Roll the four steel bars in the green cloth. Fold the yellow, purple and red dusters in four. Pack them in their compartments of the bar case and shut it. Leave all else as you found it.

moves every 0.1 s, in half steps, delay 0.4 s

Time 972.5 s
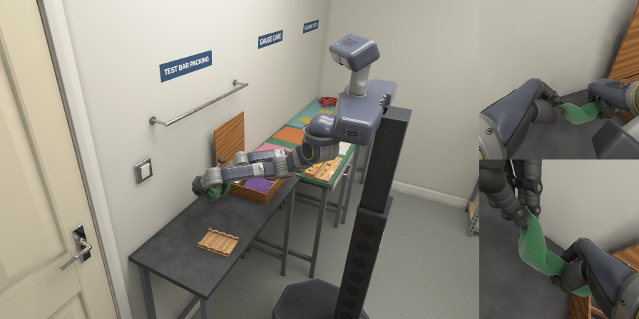C529 R478734601496600498412497548006t515526624i520549625m506546625r487548622l472562609e582683600 L466715577521587545588504453000t514457624i523446627m504451625r488453621l472451609e552672556

R533474552 L535476551502500503500e536494514
R532482555501500502500 L536488553e538496510
R533488557501500502500 L537492555501500502500e538496510
R534488559501500502500 L537494559502502503500e540496509
R535490560501500502500 L538496561e539496507
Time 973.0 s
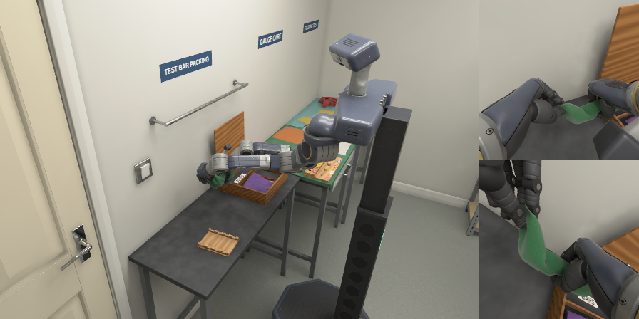C529 R483722610493600499412494548006t515526624i520549625m506546625r487548622l472562609e587686604 L471703586519587546588506453000t514457624i523446627m504451625r488453621l472451609e558669561

R536492562502500503500 L538496561503500501500e536494506
R535494560 L537496559502500503500e535494505
R533494560501500502500 L536496558e533492504
R533494560 L536498558501500502500e528492504
R535496560501500502500 L535500560e526492505
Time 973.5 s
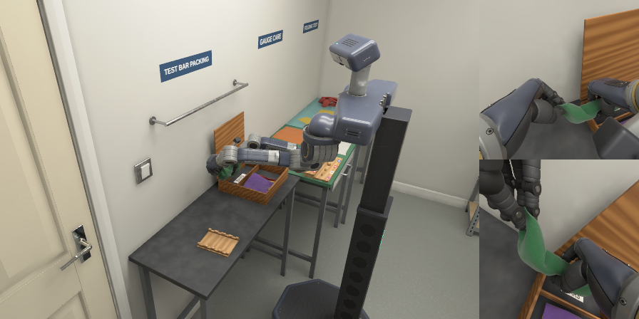C529 R491720627491600500412492547006t515526624i520549625m506546625r487548622l472562609e595690607 L481701602517586547588508452000t514457624i523446627m504451625r488453621l472451609e570668563

R533498560 L535500560502500503500e524490505
R533498560499500503500 L534500559e521490504
R530498559499500503500 L533502557e516490504
R528500555501500502500 L531504556503500501500e513488506
R524504553499500503500 L527506554504500502500
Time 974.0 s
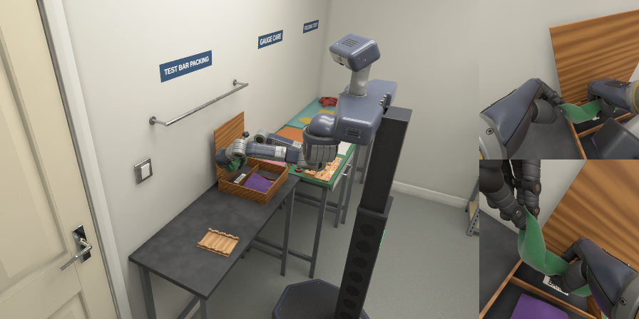C529 R500720644489599501412490547006t515526624i520549625m506546625r487548622l472562609e601692609 L490701620516586548587510453000t514457624i523446627m504451625r488453621l472451609e579666564

R521510552498500504500 L523512551
R517520548498500504500 L518520547501500502500
R511526542499500503500 L513526541
R507524531499500503500 L509524532502498503500
R504516523 L506518522
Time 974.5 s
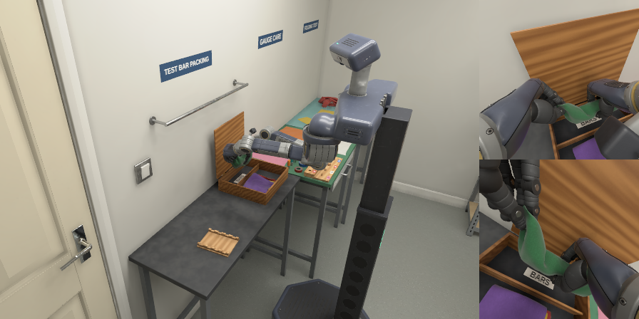C529 R507722660486599500413488547006t515526624i520549625m506546625r487548622l472562609e604692612 L498703636514586549587513453000t514457624i523446627m504451625r488453621l472451609e584664565

L505510509
R503496501
hold
hold
L501498497
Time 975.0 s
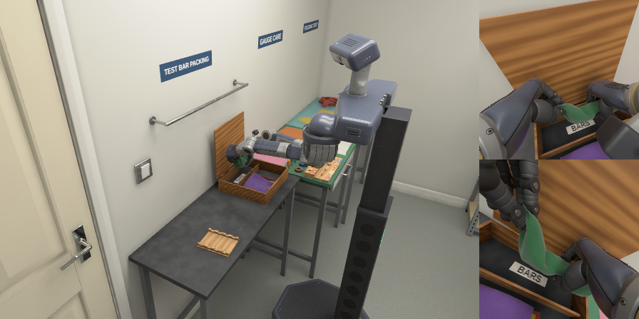C529 R509730670484599499413487547006t515526624i520549625m506546625r487548622l472562609e604692615 L500710646513586550587514453000t514457624i523446627m504451625r488453621l472451609e582663566

hold
R500494496
hold
hold
hold
hold
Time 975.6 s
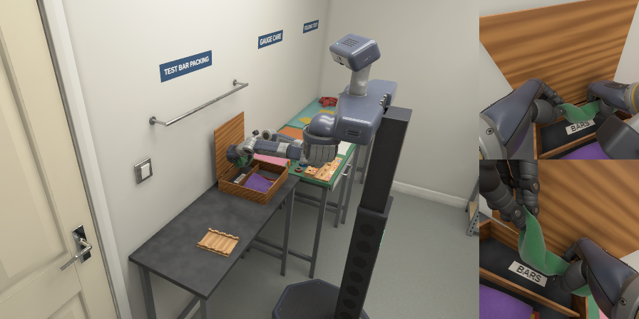C529 R509730670484599499413486547006t515526624i520549625m506546625r487548622l472562609e604691615 L500710646512586550587515453000t514457624i523446627m504451625r488453621l472451609e582663566

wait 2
R501498497 L500502496
R500502496498500501500 L498506497499502498500
R500506496 L496510498
R501510497499498503500 L499510498
R501514497497498502500 L501514497
R501514497497500502500 L501514497
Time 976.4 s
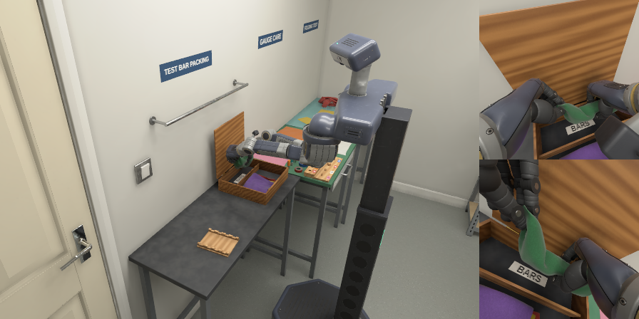C529 R509731670484599498413487547006t515526624i520549625m506546625r487548622l472562609e604691615 L500710646513586550587514453000t514457624i523446627m504451625r488453621l472451609e582663566

R501512497497500502500 L502514499
R502516496497498502500 L503514498
R503514498497498502500 L502516496
R502514496497500502500 L503516498e492500502
R502514496 L503516498e494498501
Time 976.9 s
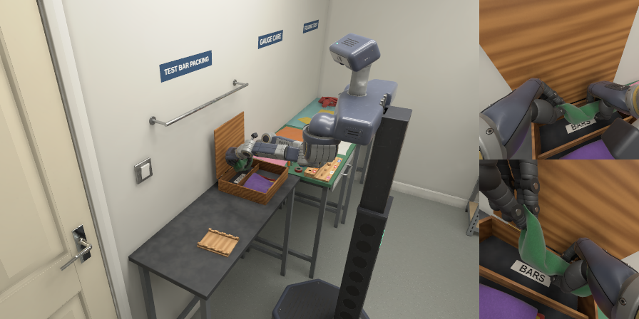C529 R508735670482598495413486547006t515526624i520549625m506546625r487548622l472562609e604691615 L499715647514586549587513452000t514457624i523446627m504451625r488453621l472451609e580664566

R504514495498500501500 L505514497
R506512494497498502500 L507514496
R506512494 L507512496
R506508494498500501500 L505508497
R506504494 L505506497
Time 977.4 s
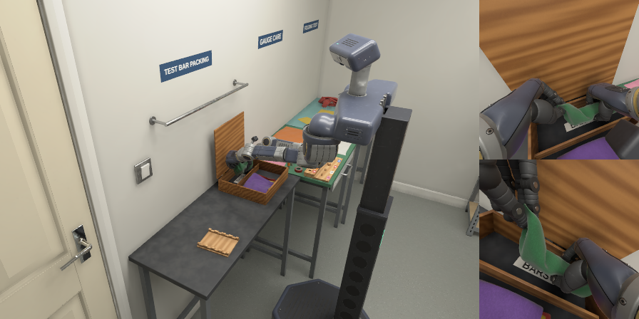C529 R509741670480598492413486547006t515526624i520549625m506546625r487548622l472562609e605692616 L500720647514586549587514453000t514457624i523446627m504451625r488453621l472451609e579665565

hold
hold
hold
R501494497
hold
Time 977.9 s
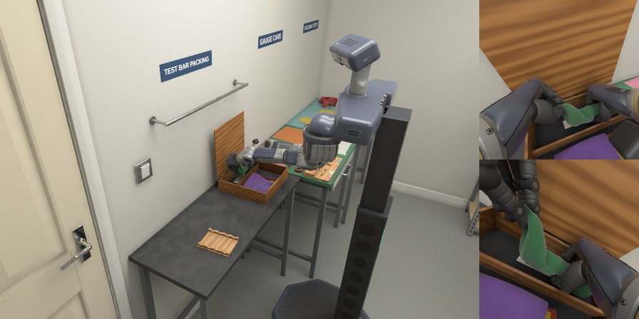C529 R510745669479597490413486547006t515526624i520549625m506546625r487548622l472562609e605692615 L501723647514586549587514453000t514457624i523446627m504451625r488453621l472451609e579667564

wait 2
R501496497500500500500t502522494i500489495m499497497r500501500 L500498496
Rt501513498i501502500m499507500r500506500l501502500 L500502496
Rt500508500i500509500m499511500r500511500l501500501 L498504497
Rt500501501i500514501m499516501r501513499l500504501 L497506495
Rt500504500i499509499m499510499r501508498l501500500 L497508495
Rt501501500i499510498m499512499r501508499l500505500 L497512495
Rt501505499i498504498m500508499r500503500l500502500 L497512495
